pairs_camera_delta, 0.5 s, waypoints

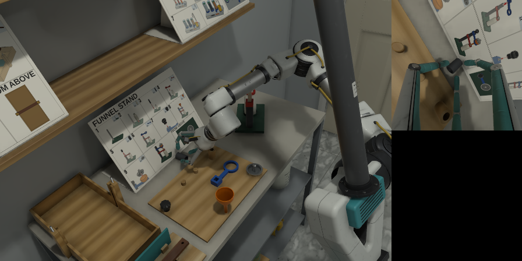R -45 87 1295, -47 38 79, 14 -86 50, 45, tips 0 -29 200, 25 14 199, -25 15 199. Base. Camera 925, -10 -77 -64

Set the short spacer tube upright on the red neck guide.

position x=-11 y=+8 z=+17 rotation rx=+0.1 ry=-0.1 rz=+0.0 grip=+1 thumb thumb_x=+0 thumb_y=+0 thumb_z=+0 middle middle_x=+0 middle_y=+0 middle_z=+0 | base forward=+0 left=+0 turn_left=+0.0
